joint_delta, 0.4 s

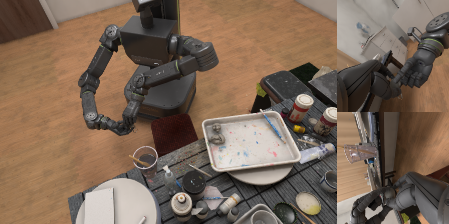R joints 56 19 -58 71 137 -54 65, 539 85 18, -39 79 47, 39 61 -69, 11, tips 12 27 105, 12 63 105, 5 37 53, -9 36 47, -19 35 43. L joints -55 145 55 122 48 -59 93, 538 92 21, 29 3 -96, -94 18 -28, 12, tips 13 -22 105, 13 -57 105, 6 -37 56, -8 -34 51, -17 -33 46. Torso joints 163. Camera 1023 529 859, -56 -27 -78, -35 93 -8

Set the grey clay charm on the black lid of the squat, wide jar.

R500500500500500500500497t500501500i500499500m500500500r500500500l500500500 L500500500500500500500488t500490498i501509498m500500497r500500497l500500498
